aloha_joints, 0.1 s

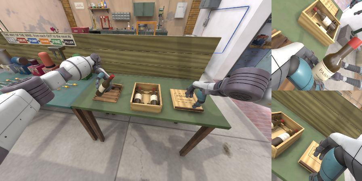R joints 114 73 -84 132 -128 68 -119, 647 -261 178, 10 1 -99, 99 10 10, 54, tips 21 21 153, 34 95 155, 9 96 154. L joints 106 40 -74 51 118 -115 -9, 728 331 137, -92 -7 -38, -31 74 60, 47, tips 22 -24 153, 34 -92 155, 9 -91 154. Torso joints 393. Base. Camera 235 12 553, 76 11 -64, 14 -99 0
[1.843, 0.690, -1.290, 0.892, 2.054, -2.014, -0.157, 0.39, 0.022, -0.024, 0.153, 0.034, -0.092, 0.155, 0.009, -0.091, 0.154, 1.986, 1.269, -1.458, 2.310, -2.233, 1.179, -2.075, 0.45, 0.021, 0.021, 0.153, 0.034, 0.095, 0.155, 0.009, 0.096, 0.154, 0.393, 0.000, 0.000, 0.000]

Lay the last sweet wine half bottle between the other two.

[1.937, 0.643, -1.450, 0.939, 2.053, -2.018, -0.180, 0.27, 0.025, -0.050, 0.147, 0.033, -0.078, 0.151, 0.008, -0.077, 0.150, 1.987, 1.271, -1.456, 2.312, -2.232, 1.178, -2.075, 0.46, 0.021, 0.020, 0.153, 0.034, 0.096, 0.155, 0.009, 0.096, 0.154, 0.392, 0.000, 0.000, 0.000]
